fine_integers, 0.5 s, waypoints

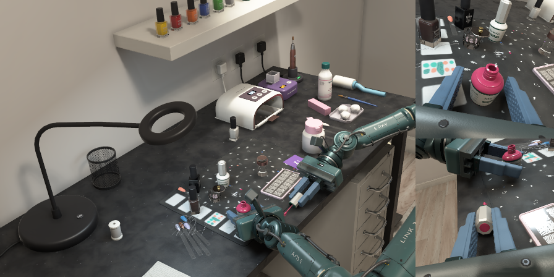R 453 139 21, 11 94 -33, 99 -11 0, 19. L 539 261 21, 85 -41 -33, -43 -90 1, 55. Camera -98 1028 824, 60 -62 -50, -75 -65 -8
45285,13891,2101,-15469,-13882,-11016,1927,53895,26056,2150,23077,-5142,16312,5547

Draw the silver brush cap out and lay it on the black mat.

45269,13796,2197,-15482,-13902,-10992,3327,53695,26073,2149,23097,-5123,16279,5546
